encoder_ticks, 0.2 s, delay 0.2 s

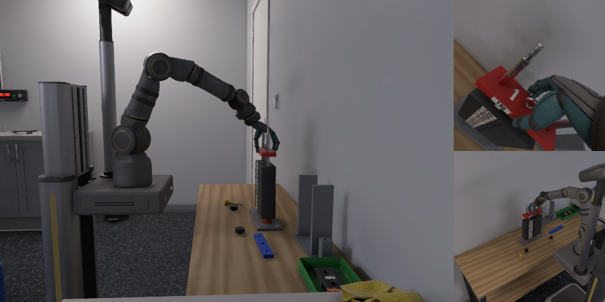R joints 22 16 41 104 -36 32 39, 536 112 278, -1 1 -100, 100 2 -1, 45, tips 13 11 105, 20 69 105, 6 69 106. Torso joints 529. Base. Camera 351 -1188 438, 3 99 -13, 100 -3 0
2296,2232,2515,3233,1637,2408,2494,45,13,11,105,20,69,105,6,69,106,529,0,0,2048

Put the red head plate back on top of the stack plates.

2250,2262,2462,3267,1561,2353,2571,32,13,17,104,20,66,105,6,66,105,529,0,0,2048
